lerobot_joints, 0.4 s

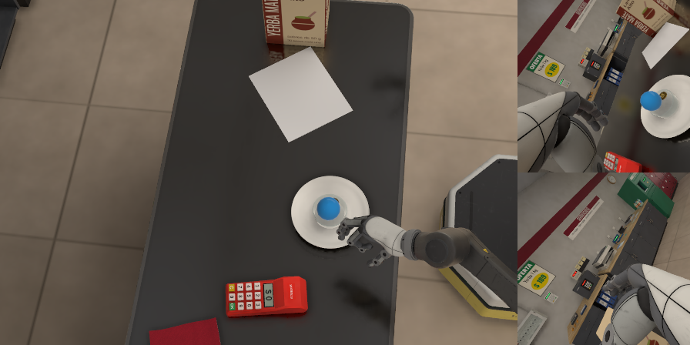R joints 12 77 31 141 -132 73 -36, 518 -335 449, 83 55 -4, 55 -83 -12, 104, tips 9 -10 133, 25 112 135, 7 113 135, -11 113 131. L joints 2 90 -12 131 38 -36 26, 576 420 195, 46 20 -86, -77 58 -28, 70, tips 12 -8 134, 26 -94 136, 7 -94 135, -11 -44 71. Torso joints 753. Camera 614 1000 1872, 12 -40 -91, -99 -13 -7
{"right_j1.pos": 11.7, "right_j2.pos": 76.8, "right_j3.pos": 31.2, "right_j4.pos": 140.9, "right_j5.pos": -132.0, "right_j6.pos": 73.1, "right_j7.pos": -36.2, "right_grip.pos": 100, "right_thumb_x.pos": 8.8, "right_thumb_y.pos": -9.9, "right_thumb_z.pos": 133.1, "right_index_x.pos": 24.9, "right_index_y.pos": 112.2, "right_index_z.pos": 134.9, "right_middle_x.pos": 6.5, "right_middle_y.pos": 112.7, "right_middle_z.pos": 135.3, "right_ring_x.pos": -11.4, "right_ring_y.pos": 113.1, "right_ring_z.pos": 131.4, "left_j1.pos": 1.7, "left_j2.pos": 89.5, "left_j3.pos": -12.3, "left_j4.pos": 131.2, "left_j5.pos": 37.6, "left_j6.pos": -36.2, "left_j7.pos": 25.8, "left_grip.pos": 68, "left_thumb_x.pos": 11.6, "left_thumb_y.pos": -7.7, "left_thumb_z.pos": 133.7, "left_index_x.pos": 25.8, "left_index_y.pos": -94.2, "left_index_z.pos": 135.6, "left_middle_x.pos": 6.8, "left_middle_y.pos": -94.2, "left_middle_z.pos": 135.4, "left_ring_x.pos": -10.6, "left_ring_y.pos": -43.5, "left_ring_z.pos": 70.8, "t1.pos": 752.7}

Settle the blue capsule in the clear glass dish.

{"done": true}
